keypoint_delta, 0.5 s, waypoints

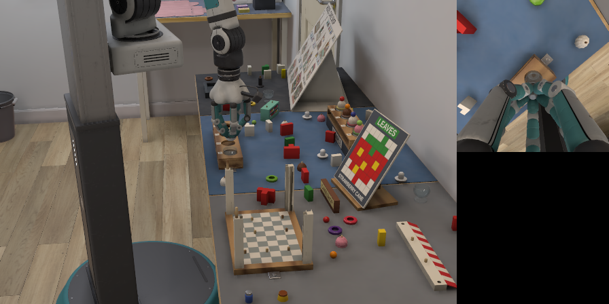R -10 657 1556, 0 100 0, -99 0 11, 10, tips 0 -13 147, 12 -4 147, 8 11 147, -8 11 147, -13 -4 146. Base. Camera 756, -1 42 91, 100 3 0

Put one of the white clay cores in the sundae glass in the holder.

R497502501489500501509500498t500507497i491503495m495492495r505493496l508502496
